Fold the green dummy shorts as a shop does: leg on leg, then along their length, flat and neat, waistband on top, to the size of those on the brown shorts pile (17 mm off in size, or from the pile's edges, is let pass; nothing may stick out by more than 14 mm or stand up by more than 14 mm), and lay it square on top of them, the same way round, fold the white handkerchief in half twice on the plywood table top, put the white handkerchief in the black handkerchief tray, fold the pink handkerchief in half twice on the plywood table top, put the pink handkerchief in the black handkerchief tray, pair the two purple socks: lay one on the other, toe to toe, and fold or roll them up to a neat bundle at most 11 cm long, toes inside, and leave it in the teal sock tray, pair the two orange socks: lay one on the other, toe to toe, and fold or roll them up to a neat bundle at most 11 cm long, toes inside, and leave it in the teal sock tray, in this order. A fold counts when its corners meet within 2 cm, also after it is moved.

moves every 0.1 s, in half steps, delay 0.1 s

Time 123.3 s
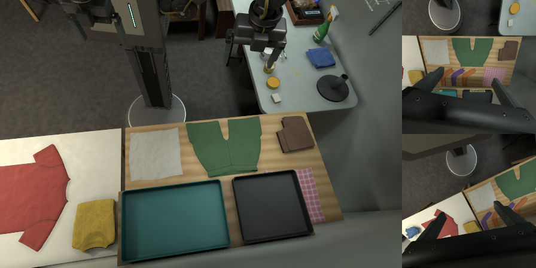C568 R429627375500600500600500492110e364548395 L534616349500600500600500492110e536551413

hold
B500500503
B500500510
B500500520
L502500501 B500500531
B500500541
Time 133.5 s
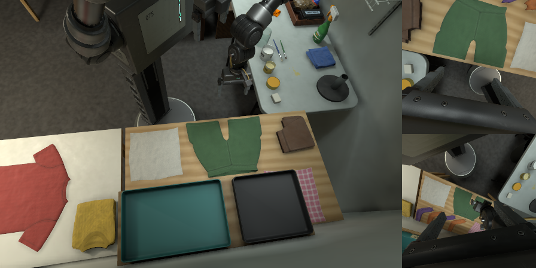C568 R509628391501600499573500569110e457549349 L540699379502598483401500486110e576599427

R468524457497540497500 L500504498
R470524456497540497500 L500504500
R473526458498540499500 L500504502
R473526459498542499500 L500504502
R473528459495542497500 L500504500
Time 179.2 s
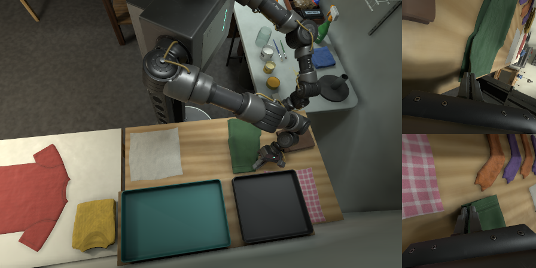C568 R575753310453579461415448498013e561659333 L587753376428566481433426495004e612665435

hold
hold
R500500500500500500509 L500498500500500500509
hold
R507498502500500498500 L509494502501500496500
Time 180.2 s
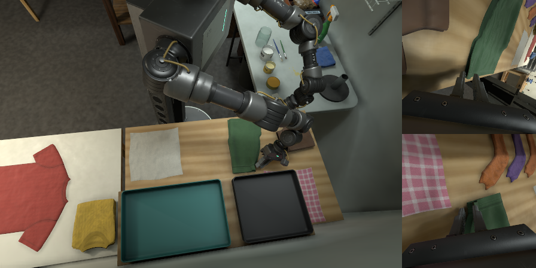C568 R580751311458582461412453497022e562657333 L594750377436575482425434494018e615661437

R501484506498496484505 L503470497497496472505
R498480507500496484500 L497466495495496472500
R498478507500496484504e496448453 L496460493495496472505
R496480507500496484500e496452462 L494458491495496472500
R492478508498496484505e495458466 L491454490495494472504
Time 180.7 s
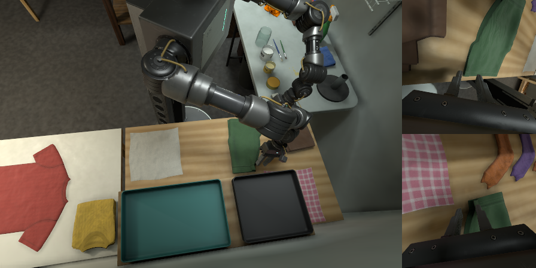C568 R580746312470586459406465494031e561647322 L594742376456587478412454493031e620654447

R488474509500498484500e495462464 L486448487494496470500
R486474510500496485504 L482444486497496472504
R482472509500496485500 L475438484497496472500
R483478506499498488500 L478452487496496478500
L488474493
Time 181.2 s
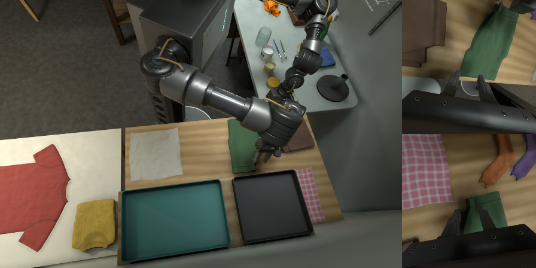C568 R577740315484589458403478491040e559637313 L590728373480594472403477490039e622644447

R498496500
hold
hold
R489512488509498494487
R476524479517498487473
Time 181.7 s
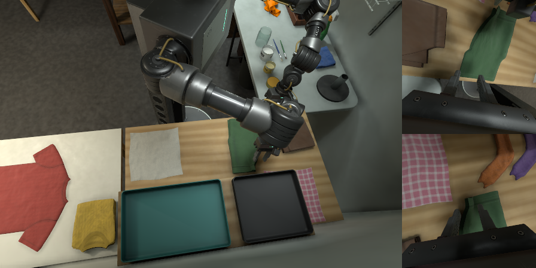C568 R576739315486589458402480491040e559636312 L589726372483594472403479490039e622642446

R471532476523498484500
R477532481525498483468
R486532485525498483500e439522415
R493532489521498484500e439532425
R498532490513498488500e457536455 Le501490496
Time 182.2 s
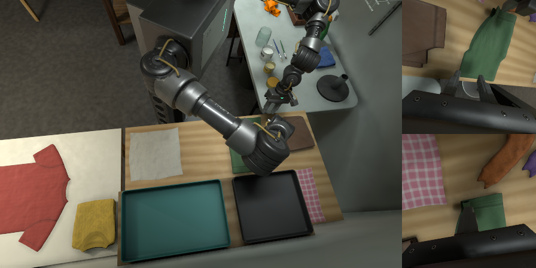C568 R571747310499597475401496487000e547638292 L589726372483594472403479490039e622642446

R504532493
R509532496
R510532499
R511528501
R511522501
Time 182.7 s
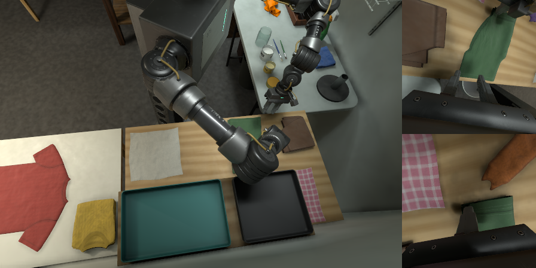C568 R573755309503598480401500487000e542645288 L589726372483594472403479490039e622640446

R509512502
R509504502
hold
R504502501
hold
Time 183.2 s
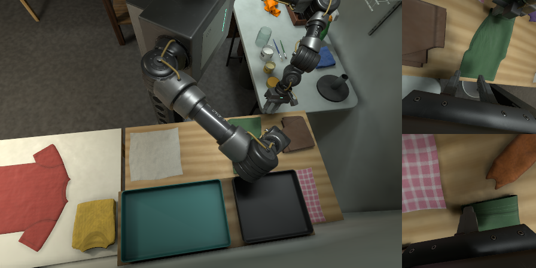C568 R574757309503598479401500487000e543648289 L589726372483594472403479490039e622640446

hold
hold
R502484501
R503468503498500500513
R501458504494500500500
R498460507489500499527
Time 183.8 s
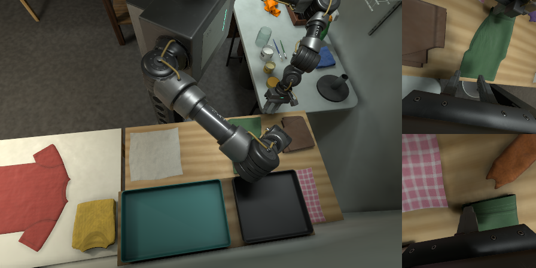C568 R575754309503598479401500487000e543646289 L589727372482594472403479490039e622641446

R494462508487500497500
R488466511487500499524
R485468514487500499500
R485472514487500499500
R490484509
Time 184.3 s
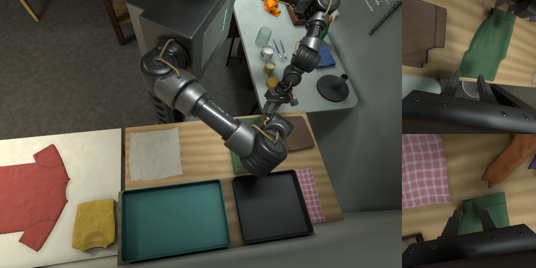C568 R573745312504595470401500486040e547640292 L589726372483594472403479490039e622640446

R497494503496500499500
hold
hold
hold
R498490500e503486503 L500492500e500494498
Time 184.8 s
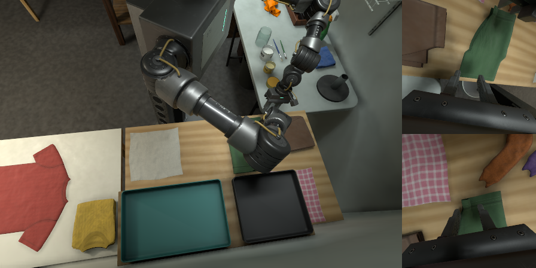C568 R572743313505594466401500486040e549639295 L589726372483594472403479490039e622640446

R498474500e503470503 L500476500e500478498
R500458502e500456502 L500458500e500462500
R500448502e500450498 L498446500e500450500
R498448500e500450498 L498448500e500450500
R500452500e500452498 L500452500e500452498
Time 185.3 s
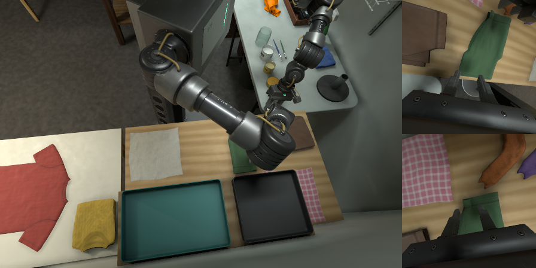C568 R572735313505594466401500486040e549631295 L589719372482594472403479490039e622634446

R500456500e500456500 L500456502e500456498
R500456500e500456500 L500456500e500456500
R500458500e500458500 L500458500e500460498
R500468500e500466502 L498468500e500466498
R498484500e500480502 L498484500e500480498
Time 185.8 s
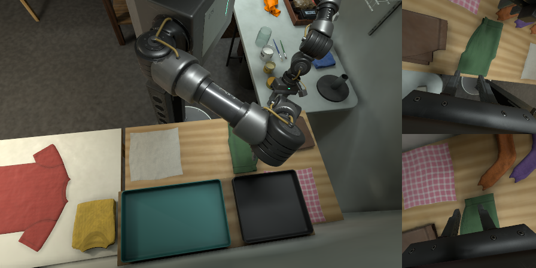C568 R572724313505594466401500486040e549620295 L589707372483594472403479490039e622622446

R498496500
hold
hold
hold
hold
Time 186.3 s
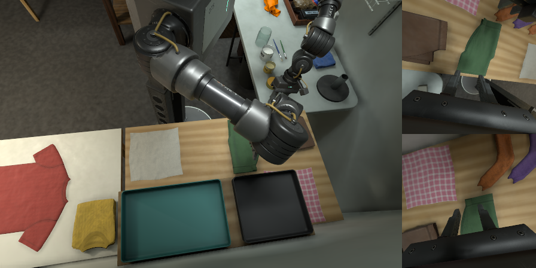C568 R572722313505594466401500486040e549617295 L589706372482594472403479490039e622620446

R497496505506506499500 L503500503501506496500
R493496512511514495503 L506504507502512491503
R488494519516520490500 L510510508503520489500
R486492526521526486503 L513514509503528487500
R485490529523528486500 L514514513502530485500
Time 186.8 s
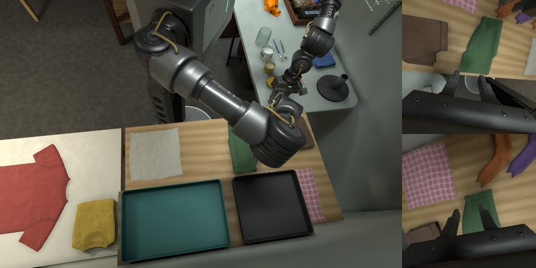C568 R570721315506596471400504495043e547617292 L590706373485595474401484497042e622619445

R483490529526530487500 L514514513502530483500
R483492531526530487500 L514514513504530483500
R483492529525530485505 L516514513504532483500
R485492529525528485500 L516514513504532484503
R483492529525528485500 L514514513504530484500
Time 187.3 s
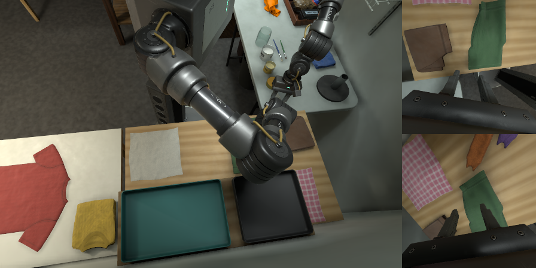C568 R567719323513599489404515522050e538618282 L594710376492598479403497524042e621617442

R485490529526528487500 L514514513502530483500
R483490529526530487504 L514514513502530483505
R485490531525530485500 L514514513504530484500
R485492531523530486500 L514514513504530484506
R485492529523528486500 L516514513502530483500
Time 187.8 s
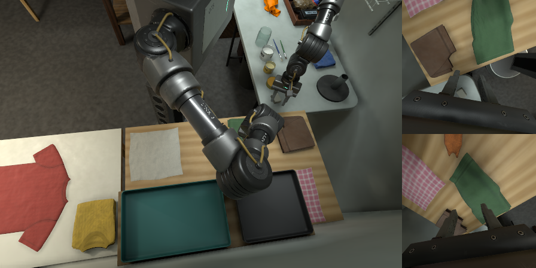C568 R563717330525597506415519549054e526623273 L598714379501599483413509549047e621616440

R485492529523528486505e454522475 L514514513502530483500
R483492529525530485500 L514514513504530484500
R485490529525528485500 L514514513504528484500
R486492524520522489500 L511512510503524487500
R490494517514516492500 L508508506501518489500
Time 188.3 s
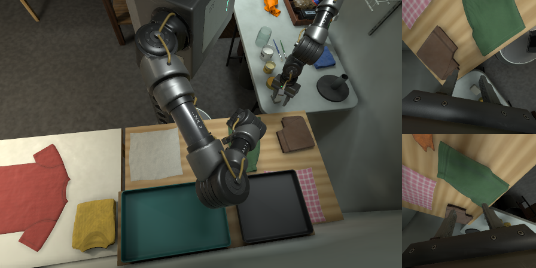C568 R559715337540590517433516573059e514630268 L601718383510598484431519570048e620616438

R494498510509510496500 L505504503501510496500
hold
L500500502500500500500
hold
hold
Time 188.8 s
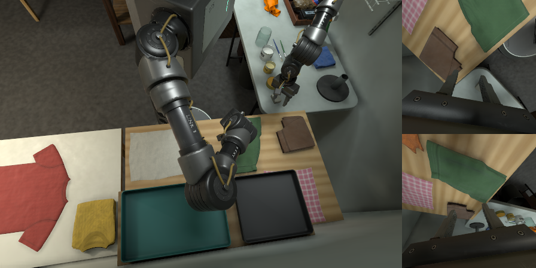C568 R557714340545587520440513579059e509633266 L602719383513598484438521575048e620617438

B500500497
L500500500 B500500487
B500500473
L499500496 B500500459
R497500497 B500500447
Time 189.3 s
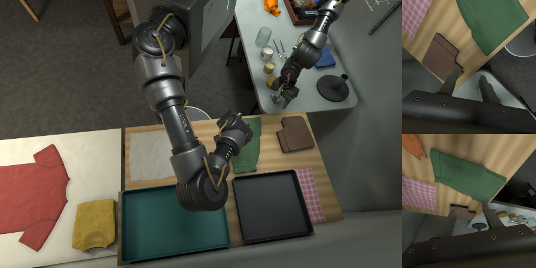C568 R553714336545587517444513582059e503633265 L601719378512598483442521579048e621617433

B500500438
L498498499 B500500430
R498498500 B500500428
L498500500 B500500426
L498500500 B500500428
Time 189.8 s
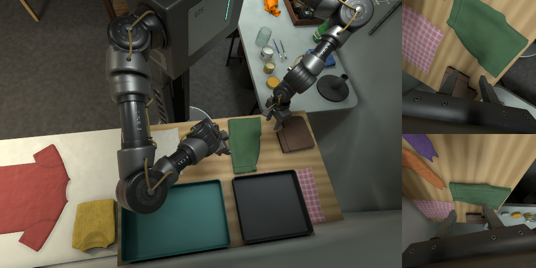C568 R531714321548587506466513593059e467633265 L587719350508598480463521590048e621617401

B500500433
B500500440
B500500451
B500500463
L505500503 B500500477
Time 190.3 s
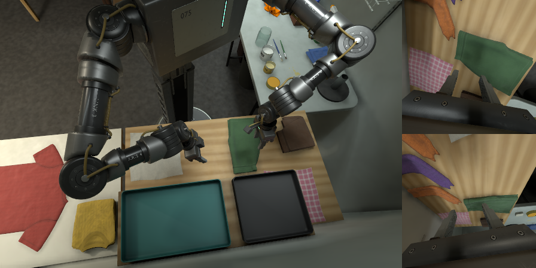C568 R508714313549587495488513598059e432633274 L569719328504598479484521596048e613617369

L505500503
R504500501 L505500503
hold
R502500501
hold
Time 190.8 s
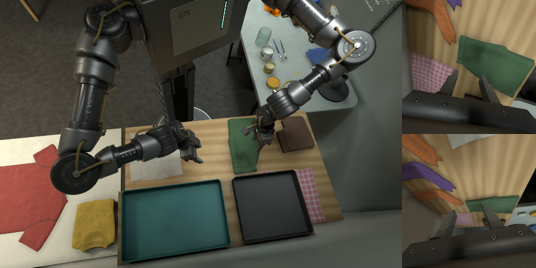C568 R506714313548587493490513599059e426633276 L568719327503598479487521597048e611617364

hold
L500512492502500501500
L501526481506500500500
L503542470511500501500
L501554465513500503500
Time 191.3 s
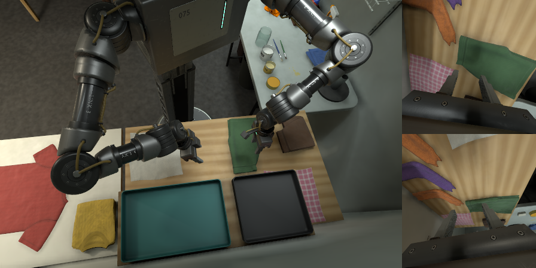C568 R506714313548587493490513599059e427633276 L568722324503598482487518597048e610618363

L501560463515500502500
L502562467515500500497
L502562468515500502500
L503564470515500502500
L503566472515500502500
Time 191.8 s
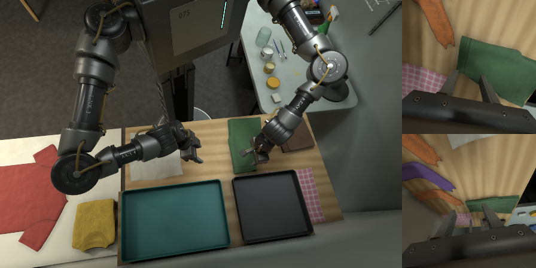C568 R506714313548587493490513599059e427633276 L568738316500600495486505599045e599629357

L504568476515500502500
L503568481515500502500
L503568487513500501500
L500556492508500500500
L501540496
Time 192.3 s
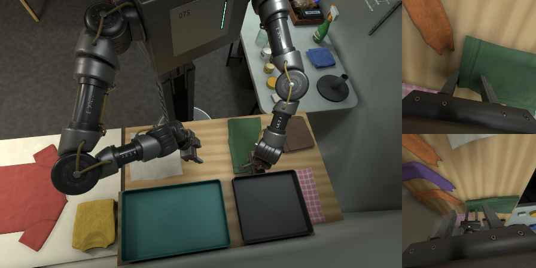C568 R506714313548587493490513599059e427633276 L569755311498600509487491599045e579644352

L501520498
L504508501
L502504501
hold
hold
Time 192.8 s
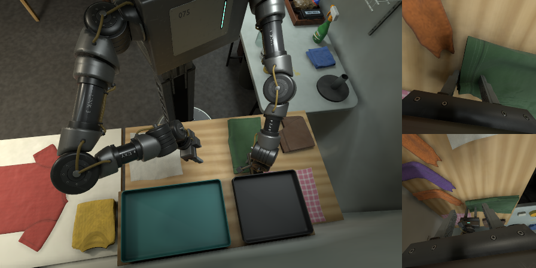C568 R506714313548587493490513599059e427633276 L568758310499600509487491599045e571650353

L501504504502500500496
L501504506504500501490
L500504508
L500504508504500499496
L498504509
L498504509504500501495
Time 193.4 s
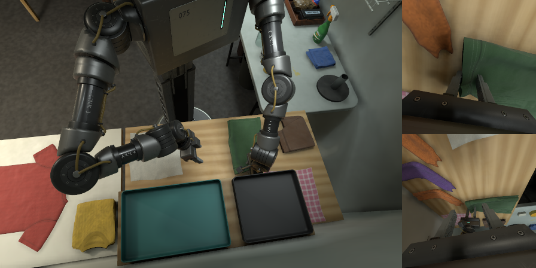C568 R506714313548587493490513599059e427633276 L568758311499599511487489599032e570650352

L499504511
hold
L500504506
hold
hold
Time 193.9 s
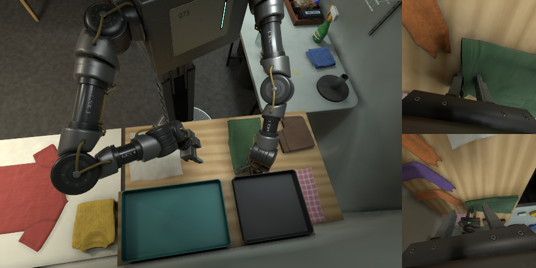C568 R506714313548587493490513599059e427633276 L568758312498599513487487598028e569650352

L500504508504500501496
L499504511506500500490
L499504511506498500500
L500504508506498500496
L500504508506500500500
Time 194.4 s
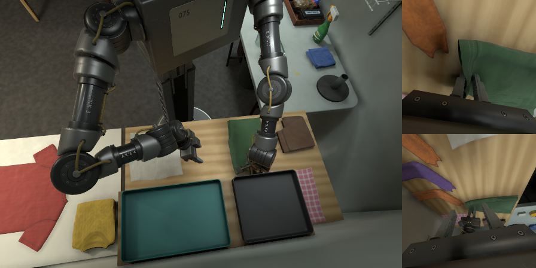C568 R506714313548587493490513599059e427633276 L568758313498599515487484598018e566651352

L500504506506500500495
L500504508504500501500
L500504508504500501500
hold
hold
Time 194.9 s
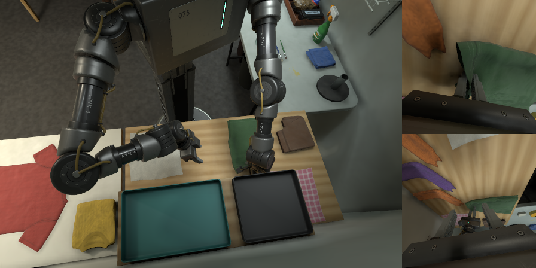C568 R506714313548587493490513599059e427633276 L568758314497598520487480597012e562653353

hold
L501504504500500500494
L501504504500500500494
L501504504502500500494
hold
hold
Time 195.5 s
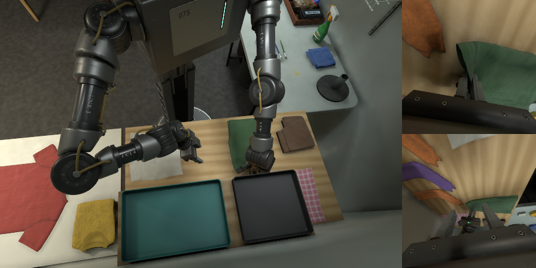C568 R506714313548587493490513599059e427633276 L568758314497598520488479597008e561654353

L501506504500498500500
hold
hold
hold
L500502508498498499500
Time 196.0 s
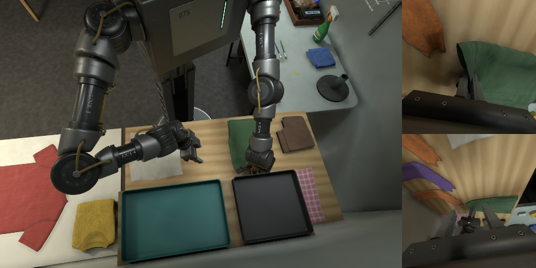C568 R506714313548587493490513599059e427633276 L568758314497598521487479597008e560654353

L501494510496500499500
L502480510492500500500
L502468508489500499500
L501460504485500498500
L498458507485500498500e588468521
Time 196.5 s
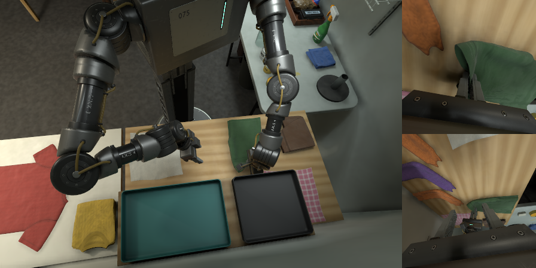C568 R506714313548587493490513599059e427633276 L568755316498599516487484598006e576648353

L498458509487500499500
L497460511489500499500
L497464513490500501500
L498466517490500501500
L500472515492500500500
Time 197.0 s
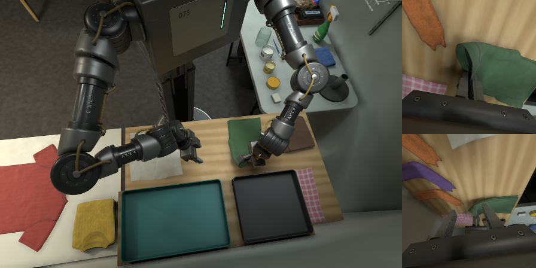C568 R506714313548587493490513599059e427633276 L567745318500600504487496599006e593640357

L499480511494500500500
L498488507
hold
hold
hold
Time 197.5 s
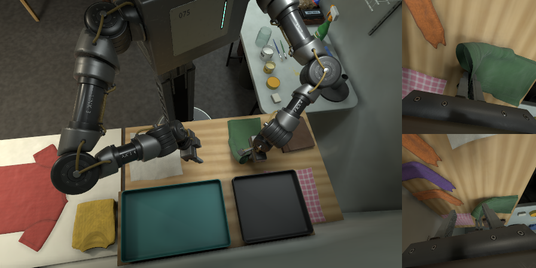C568 R506714313548587493490513599059e427633276 L567740320500600500487500599006e600637360

hold
L500490506
L498476515498500499500
L498458523496500499500
L498448532493500498500
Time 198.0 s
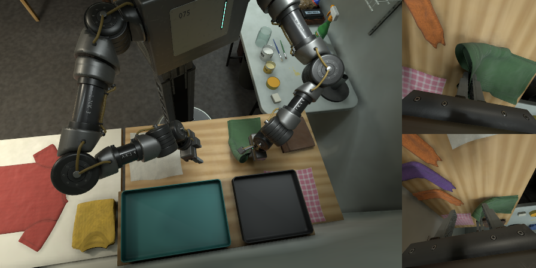C568 R506714313548587493490513599059e427633276 L567737322500600499487501599006e601636360

L496442534494500500500
L496442534494500500500
L496442534494500500500
L494440534494500500500
L495438536496496499500
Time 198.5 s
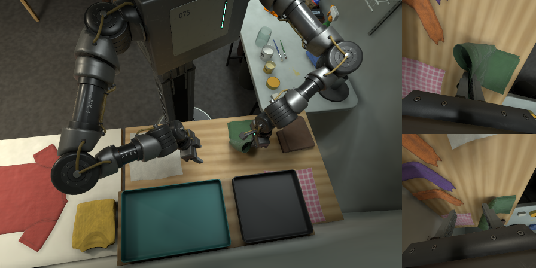C568 R506714313548587493490513599059e427633276 L566723331501600493487507599006e610628365

L497436538500492500500
L498434540502490501500e513436503
L498432542502488501500e511424501
L500434539504488501500e509426502
L501438535504488501500e505426505
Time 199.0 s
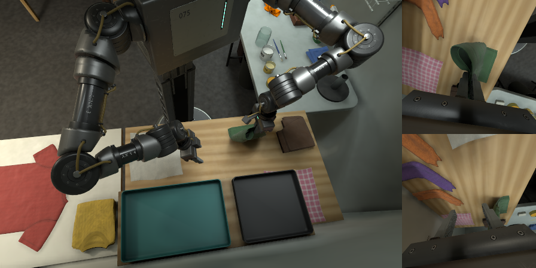C568 R506714313548587493490513599059e427633276 L565706340501600492479508598006e615614367

L503448526504486501500e501436504
L505458519502484501500e509452510
L509466512502480501500
L515470509502474501500
L518474508504470501500
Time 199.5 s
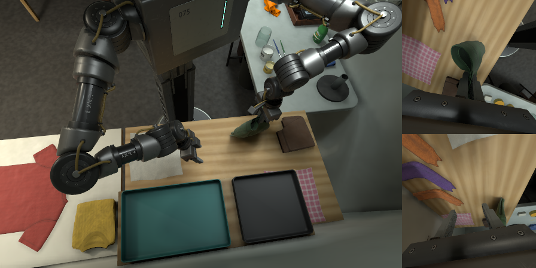C568 R506714313548587493490513599059e426633276 L567695346501600495466505594006e617600369

L520476507502468501500
L524478506502468501500
L528478505502468501500
L531480507502468501500
L531484509502468501500
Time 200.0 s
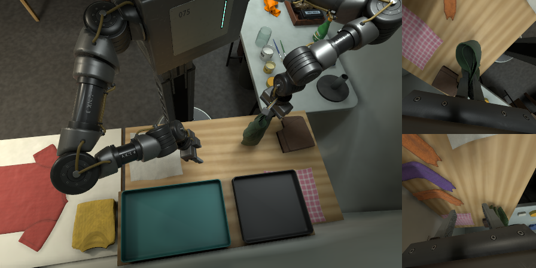C568 R506714313548587493490513599059e426633276 L573689347501600497441502581006e621596374

L533486506502470501500
L533488506502470501500e513474526
L532492504502468501500e508466523
L530494505502468500500
L530496505502468500500
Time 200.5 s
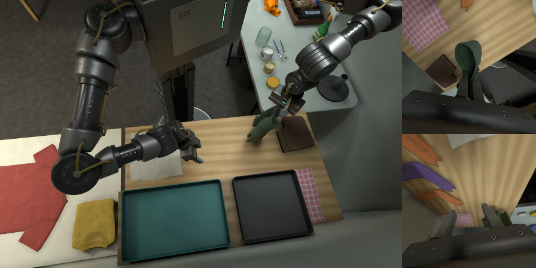C568 R506714313548587493490513599059e427633276 L581686349500600500422500562006e625591380

L530498505500470500500
L533498506500470500500
L534498506500470500500
L534498504500468500500
L534498504500468500500
